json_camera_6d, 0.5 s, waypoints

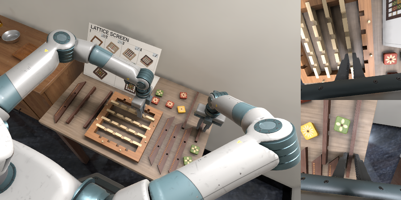R 262 143 1014, -5 54 84, 90 39 -19, 25. L -51 72 1018, -9 61 78, 42 -69 59, 11. Base. Camera 940, 5 -54 -84
{"right": {"position": [0.262, 0.143, 1.014], "rotation": [0.430, -0.747, 0.507, 0.902, 0.387, -0.193], "gripper": 0.025}, "left": {"position": [-0.051, 0.072, 1.018], "rotation": [-0.904, -0.383, 0.192, 0.418, -0.690, 0.590], "gripper": 0.011}, "base": [0.000, 0.000, 0.000]}

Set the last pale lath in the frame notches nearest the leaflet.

{"right": {"position": [0.262, 0.147, 1.021], "rotation": [0.430, -0.747, 0.507, 0.901, 0.387, -0.193], "gripper": 0.025}, "left": {"position": [-0.053, 0.084, 1.030], "rotation": [-0.904, -0.381, 0.195, 0.425, -0.743, 0.516], "gripper": 0.000}, "base": [0.000, 0.000, 0.000]}
